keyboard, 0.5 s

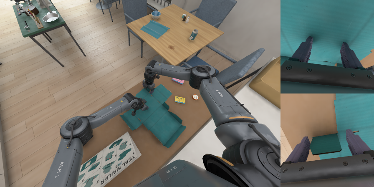R 70 772 400, -1 100 0, 68 1 -74, 89. L 33 790 251, 28 93 25, -67 0 74, 70. Base. Camera 809, 0 91 42, 100 0 0

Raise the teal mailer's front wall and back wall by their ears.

R> d14 r29 s15 L> f3
